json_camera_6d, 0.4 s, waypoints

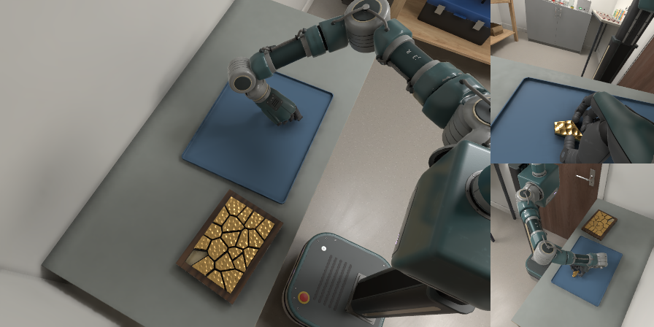R 126 -154 1055, 24 13 96, 77 58 -27, 12, tips 18 27 107, 18 65 108, 7 44 67, -10 40 60, -21 39 54. Base. Camera 1759, 0 -42 -91
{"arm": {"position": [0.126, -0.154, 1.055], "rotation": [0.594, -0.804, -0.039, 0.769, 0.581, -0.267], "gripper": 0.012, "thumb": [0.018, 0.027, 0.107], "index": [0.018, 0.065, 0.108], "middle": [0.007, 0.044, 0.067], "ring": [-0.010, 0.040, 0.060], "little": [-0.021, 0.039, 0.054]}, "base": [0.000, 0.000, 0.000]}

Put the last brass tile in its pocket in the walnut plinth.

{"arm": {"position": [0.126, -0.158, 1.047], "rotation": [0.588, -0.808, -0.032, 0.775, 0.573, -0.267], "gripper": 0.000, "thumb": [0.018, 0.037, 0.102], "index": [0.020, 0.053, 0.103], "middle": [0.007, 0.044, 0.063], "ring": [-0.010, 0.041, 0.058], "little": [-0.021, 0.040, 0.051]}, "base": [0.000, 0.000, 0.000]}
